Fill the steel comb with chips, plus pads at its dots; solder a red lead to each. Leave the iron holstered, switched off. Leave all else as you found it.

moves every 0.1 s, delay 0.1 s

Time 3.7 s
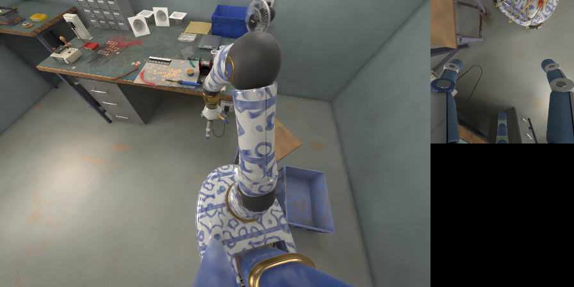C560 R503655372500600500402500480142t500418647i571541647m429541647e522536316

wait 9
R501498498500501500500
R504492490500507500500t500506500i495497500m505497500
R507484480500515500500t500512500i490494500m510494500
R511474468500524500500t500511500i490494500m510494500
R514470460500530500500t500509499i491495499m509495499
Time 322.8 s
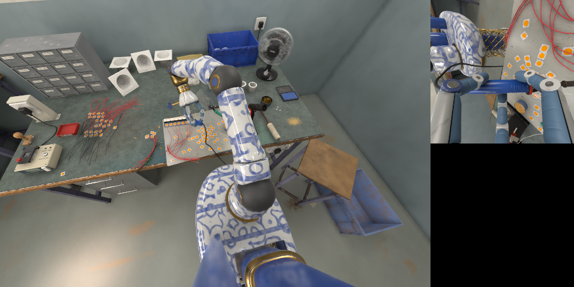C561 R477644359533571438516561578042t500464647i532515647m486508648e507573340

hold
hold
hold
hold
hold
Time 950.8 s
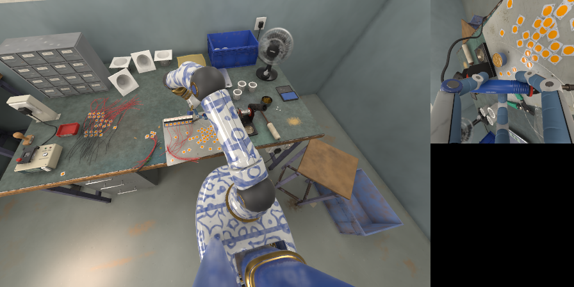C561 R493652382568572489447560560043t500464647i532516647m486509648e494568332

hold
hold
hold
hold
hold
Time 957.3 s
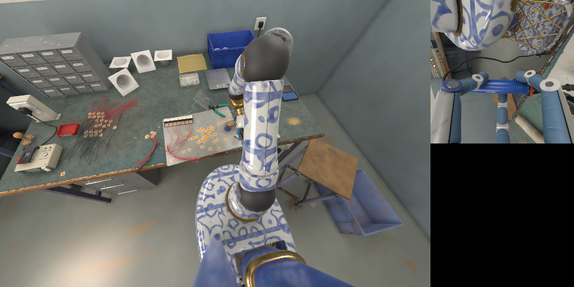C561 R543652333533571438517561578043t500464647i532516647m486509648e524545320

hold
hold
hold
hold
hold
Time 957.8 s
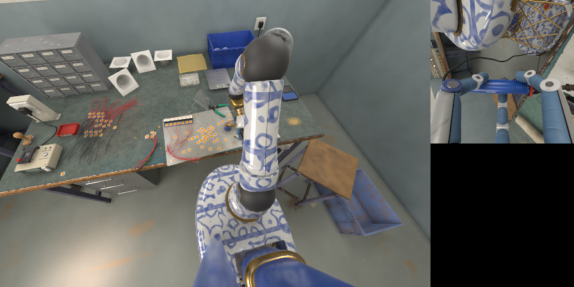C561 R543652333533571438517561578043t500464647i532516647m486509648e524545320

hold
hold
hold
hold
hold
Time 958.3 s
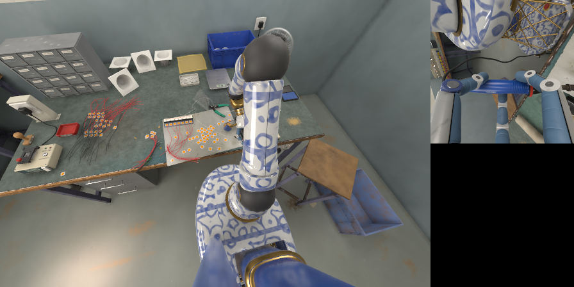C561 R543652333533571438517561578043t500464647i532516647m486509648e524545320

hold
hold
hold
R500488503499497500500
R497478507499493500500
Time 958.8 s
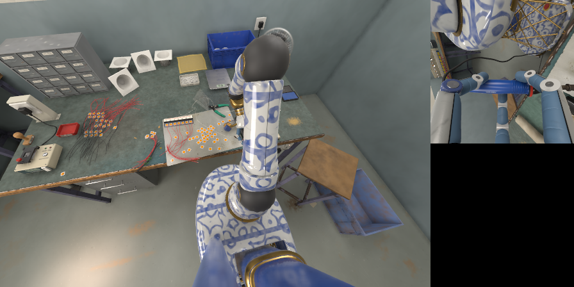C561 R543652333533571438517561578043t500464647i532516647m486509648e524545320

R486473517500486500500
R474476527500481500500
R466481534500479500500
R464487536500479500500
R463492536500479500500
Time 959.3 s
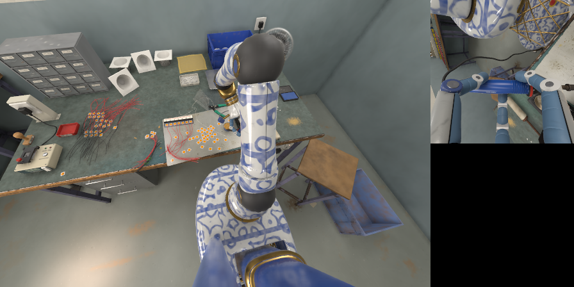C561 R536642342545571446499561579043t500464647i532516647m486509648e519543317

R462496536500480500500
R462500536500481500500
R463505535500481500500
R463509535501482500500e481522517
R463513534501482500500
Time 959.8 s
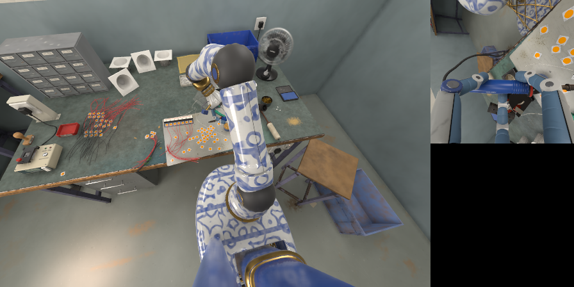C561 R515639364562571467469561573043t500464647i532516647m486509648e508551323

R463517533501483501500
R465520531500484501500
R472520525501487501500
R481519518501491501500
R491512509501495501500
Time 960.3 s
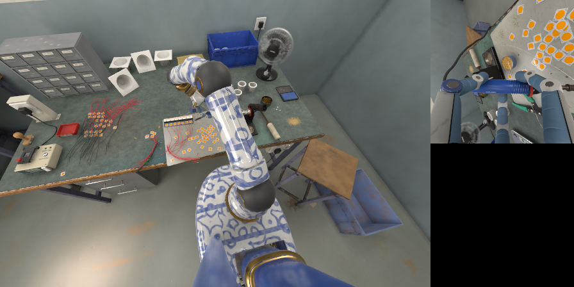C561 R499647379568571484451561562043t500464647i532516647m486509648e497565331

hold
hold
hold
hold
hold
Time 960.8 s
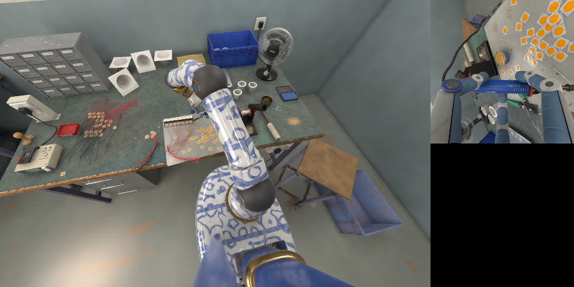C561 R495651383568572489446560560043t500464647i532516647m486509648e496568332

R497502498
R495503496
R496504496
R498503498
R500502500
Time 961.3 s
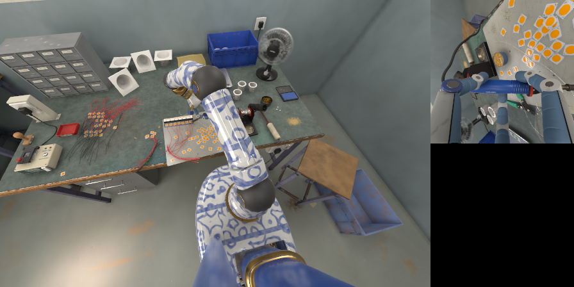C561 R494652382568572490446560560043t500464647i532516647m486509648e495568332

hold
R502499500
hold
hold
R501500501
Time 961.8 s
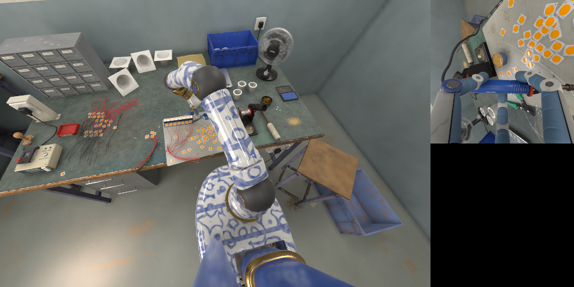C561 R494652382568572489446560560043t500464647i532516647m486509648e495568332

hold
hold
hold
hold
hold
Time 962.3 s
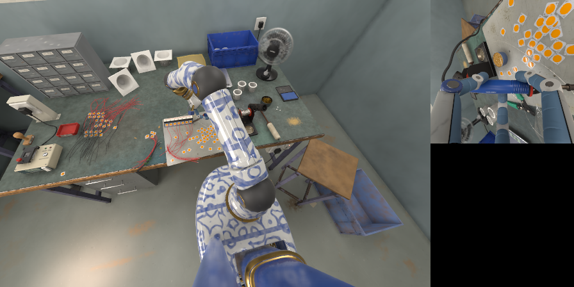C561 R494652382568572489446560560043t500464647i532516647m486509648e495568332

hold
R500498499
R500497500
R500497501
R501499502
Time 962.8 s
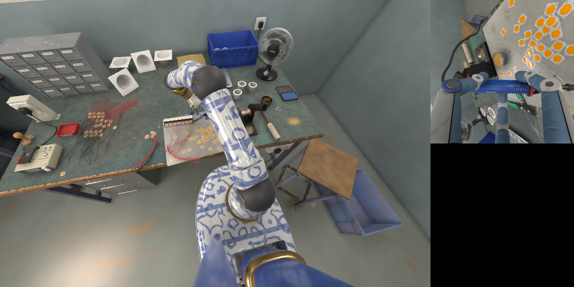C561 R494652382568572489446560560043t500464647i532516647m486509648e495568332

R501499502
hold
hold
hold
hold
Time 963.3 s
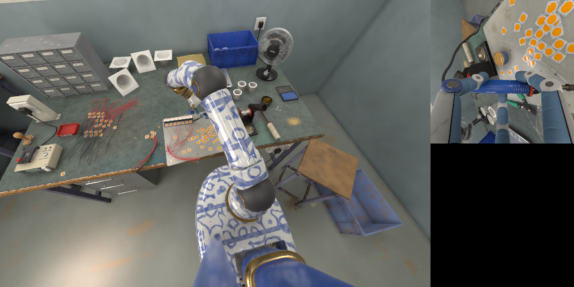C561 R495652383568572489446560560043t500464647i532516647m486509648e495568332

hold
hold
hold
hold
hold
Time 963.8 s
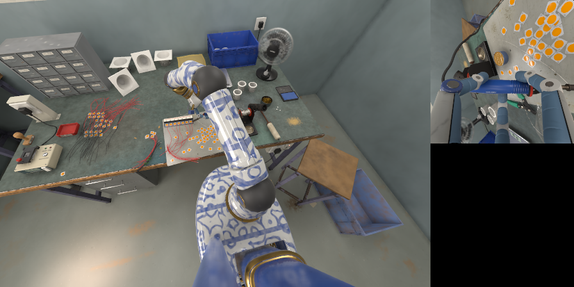C561 R495652383568572489446560560043t500464647i532516647m486509648e495568332

R501500500
hold
R501501500
R500501499
R500501499
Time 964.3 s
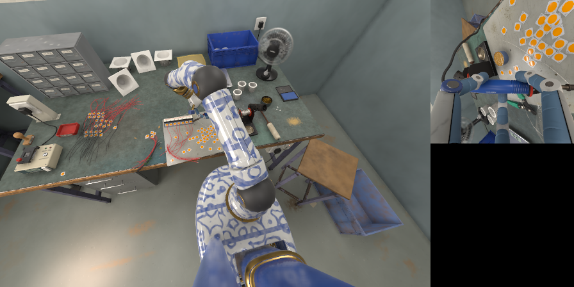C561 R495652383568572489446560560043t500464647i532516647m486509648e495568332

R500501500
R500501500
hold
hold
R500500500
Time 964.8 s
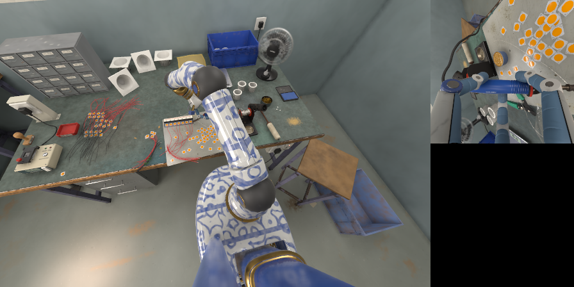C561 R495653382568572489446560560043t500464647i532516647m486509648e495568332

hold
hold
hold
hold
hold
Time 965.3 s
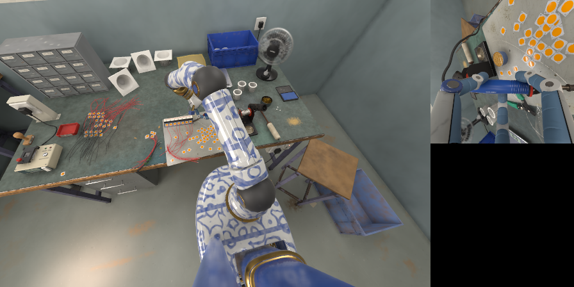C561 R495653382568572489446560560043t500464647i532516647m486509648e495568332

hold
hold
hold
hold
hold
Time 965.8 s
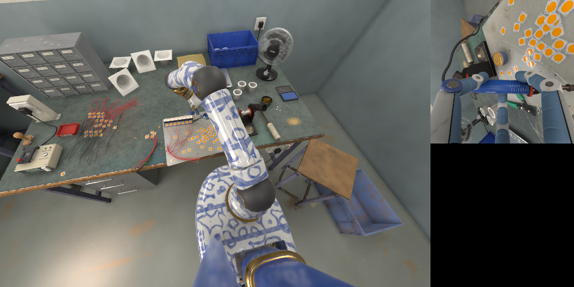C561 R495653382568572489446560560043t500464647i532516647m486509648e495568332

hold
hold
hold
hold
hold
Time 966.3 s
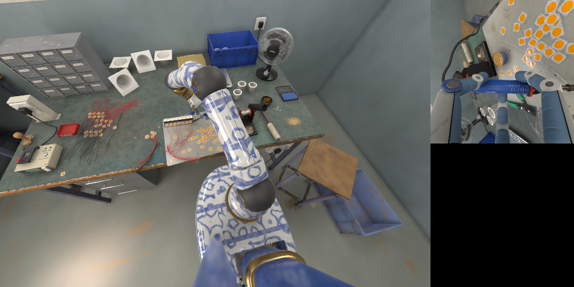C561 R495653382568572489446560560043t500464647i532516647m486509648e495568332

hold
hold
hold
hold
hold
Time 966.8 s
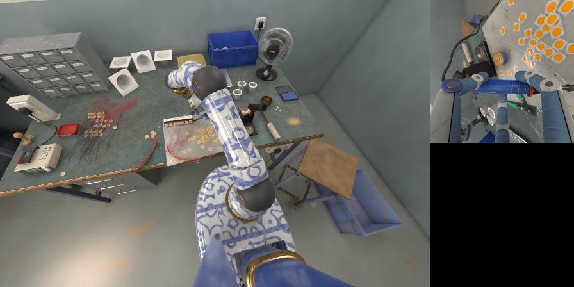C561 R495653382568572489446560560043t500464647i532516647m486509648e495568332

hold
hold
hold
hold
hold
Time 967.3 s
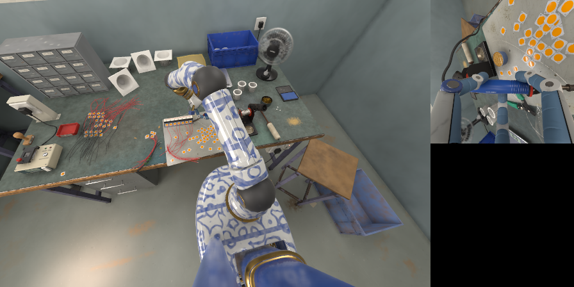C561 R495653382568572489446560560043t500464647i532516647m486509648e495568332

hold
hold
hold
hold
hold
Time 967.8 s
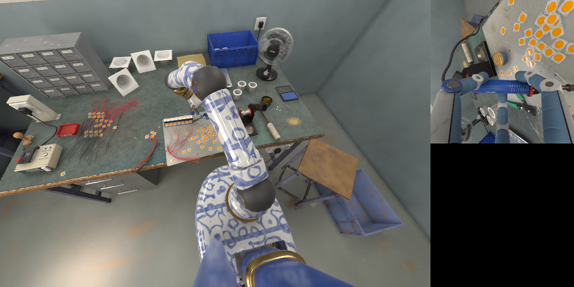C561 R495653382568572489446560560043t500464647i532516647m486509648e495568332

hold
hold
hold
hold
hold
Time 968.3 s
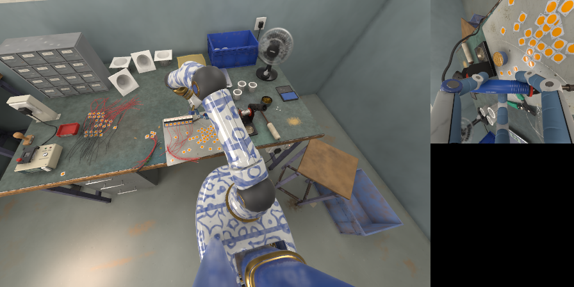C561 R495653382568572489446560560043t500464647i532516647m486509648e495568332

hold
hold
R500500500
hold
hold
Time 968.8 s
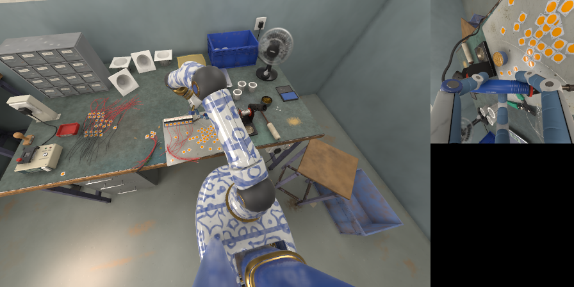C561 R495653382568572489446560560043t500464647i532516647m486509648e495568332

hold
hold
hold
hold
hold
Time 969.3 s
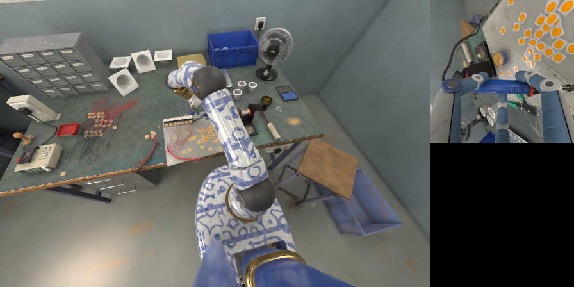C561 R495653382568572489446560560043t500464647i532516647m486509648e495568332

hold
hold
hold
hold
hold
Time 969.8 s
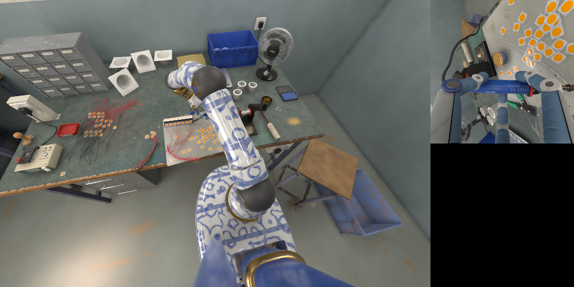C561 R495653382568572489446560560043t500464647i532516647m486509648e495568332

hold
hold
hold
hold
hold
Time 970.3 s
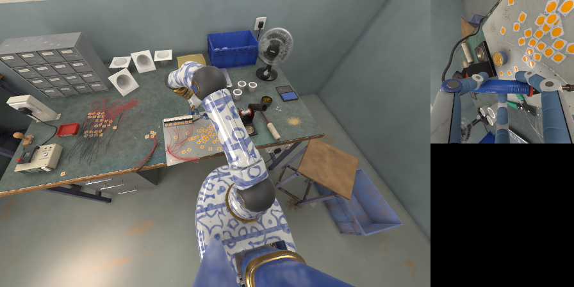C561 R495653382568572489446560560043t500464647i532516647m486509648e495568332

hold
hold
hold
hold
hold
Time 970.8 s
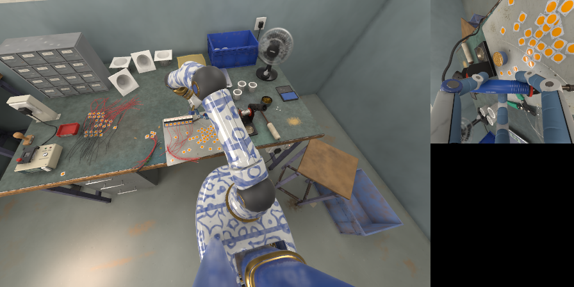C561 R495653382568572489446560560043t500464647i532516647m486509648e495568332

hold
hold
hold
hold
hold
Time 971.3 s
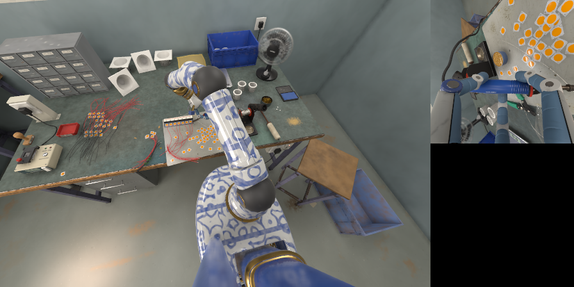C561 R495653382568572489446560560043t500464647i532516647m486509648e495568332

hold
hold
hold
hold
hold
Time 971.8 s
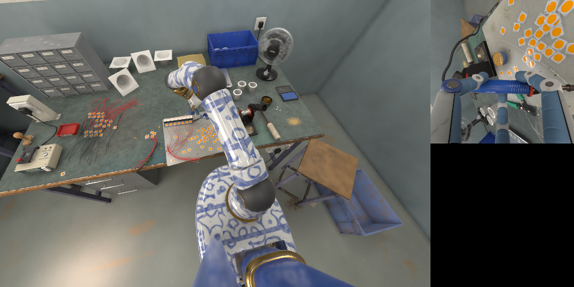C561 R495653382568572489446560560043t500464647i532516647m486509648e495568332

hold
hold
hold
hold
hold
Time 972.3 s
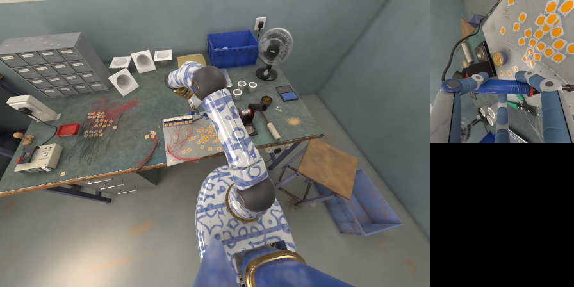C561 R495653382568572489446560560043t500464647i532516647m486509648e495568332

hold
hold
hold
hold
hold
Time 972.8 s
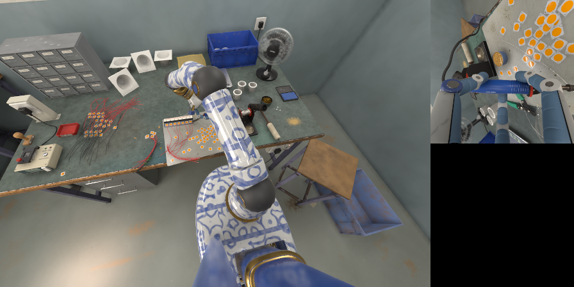C561 R495653382568572489446560560043t500464647i532516647m486509648e495568332

hold
hold
hold
hold
hold
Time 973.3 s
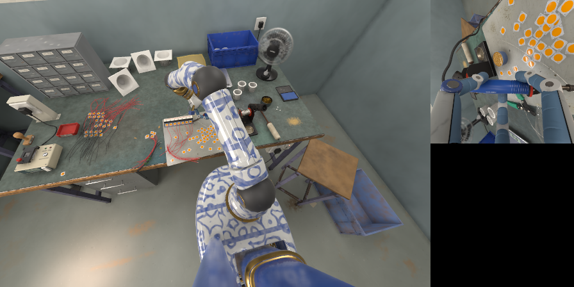C561 R495653382568572489446560560043t500464647i532516647m486509648e495568332

hold
hold
hold
hold
R500497500
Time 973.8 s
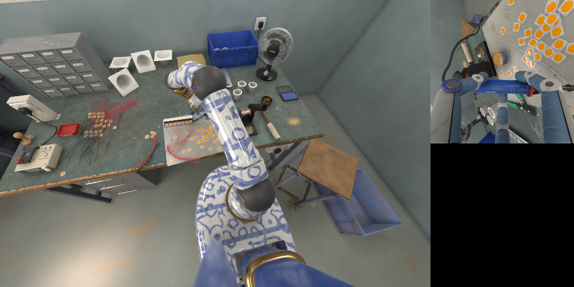C561 R495653382568572489446560560043t500464647i532516647m486509648e495568332

R501494500
R503494501
R506496501
R505498501
hold
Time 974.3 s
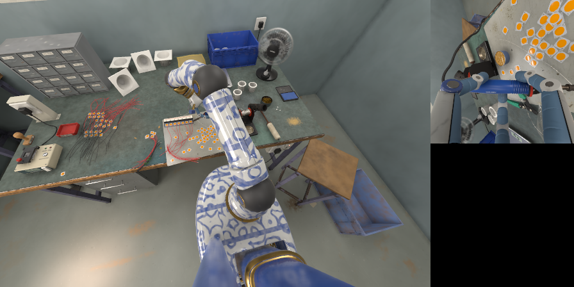C561 R496651383568572489446560560043t500464647i532516647m486509648e496567332

hold
hold
hold
hold
hold
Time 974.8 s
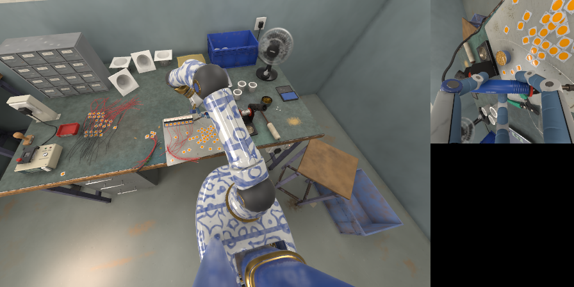C561 R497651383568572489446560560043t500464647i532516647m486509648e496567332

hold
hold
hold
hold
hold
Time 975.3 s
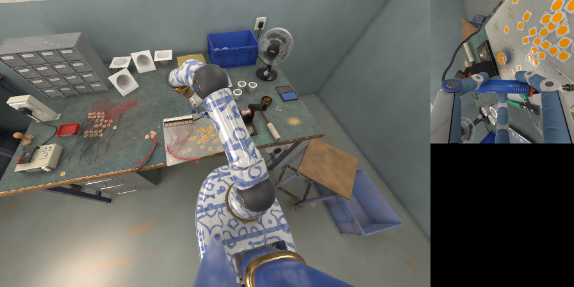C561 R497651383568572489446560560043t500464647i532516647m486509648e496567332

hold
R493497498
R484495497
R472495495
R464497493
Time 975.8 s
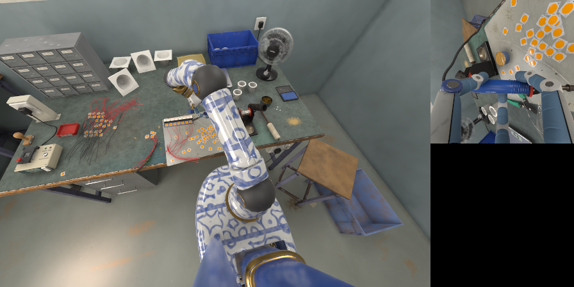C561 R495650382568572489446560560043t500464647i532516647m486509648e495567332

R460499492
R461501492
R468504494
R478506496
R489505498
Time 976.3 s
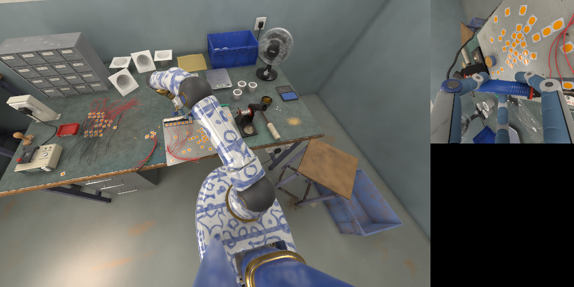C561 R475650379568572489446560560042t500464647i531516647m487509648e485576330

hold
hold
hold
hold
hold
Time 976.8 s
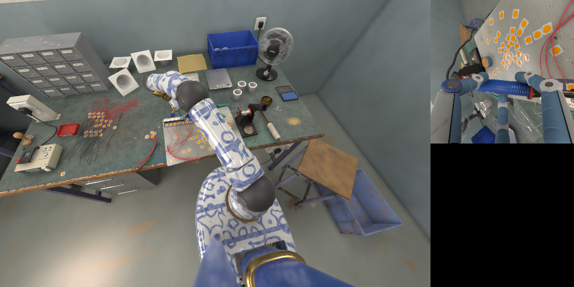C561 R472651378568572490446560560042t500464647i531516647m487509648e483578330

hold
R508495496500498503500
R517491491499497507500
R528490485499495511500
R534493482499494514500
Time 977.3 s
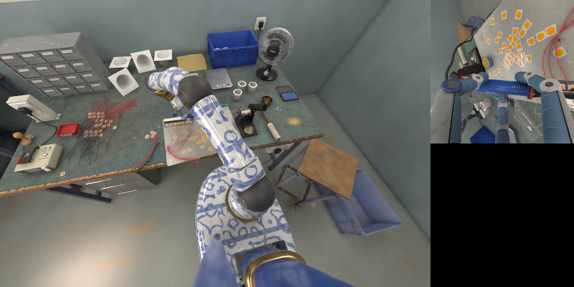C561 R476650376565575491442557558042t500464647i531516647m487509648e487571329

R536496479499493516500
R536499479499493516500
R535502480499493516500
R536504481498493516500
R537505480498492516500
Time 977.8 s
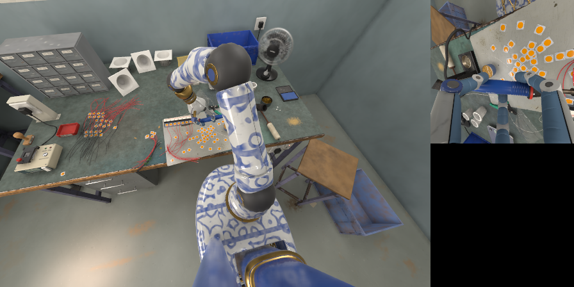C561 R493649367544590497422539549042t500464647i531516647m487509648e508547318

R538506479499493516500
R539506479499493516500
R540508479499493515500
R539511480499493514500
R538513480499494514500
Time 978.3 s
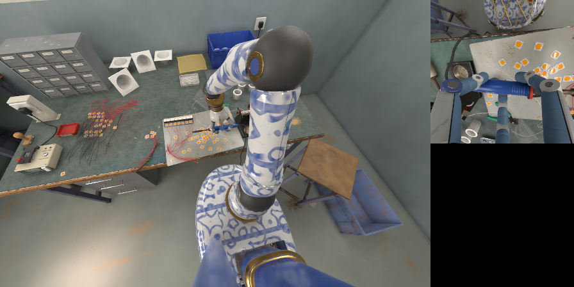C561 R512653356517599500408515537042t500464647i531516647m487509648e526535303

R536518481498494512500
R532522483499495510500
R522524488499497506500
R514521492499498503500
R506513496
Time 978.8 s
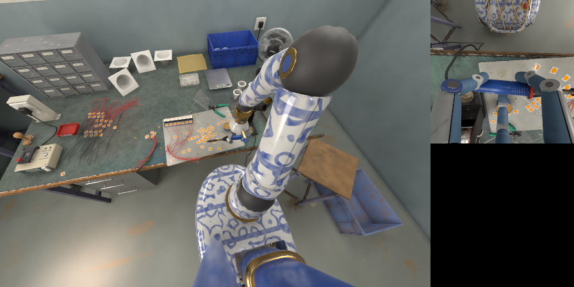C561 R527662347497600500404498529042t500464647i531516647m487509648e538535301

hold
hold
hold
hold
hold
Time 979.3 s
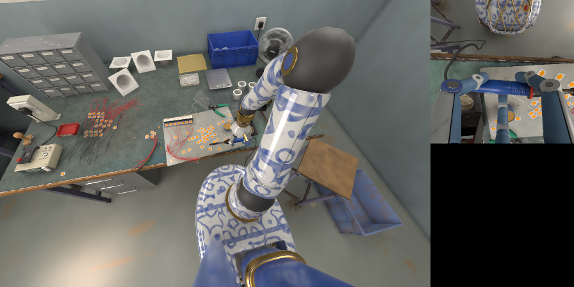C561 R529667346496600499404497528042t500464647i531516647m487509648e539536304

hold
hold
R500500500500500501500
hold
hold
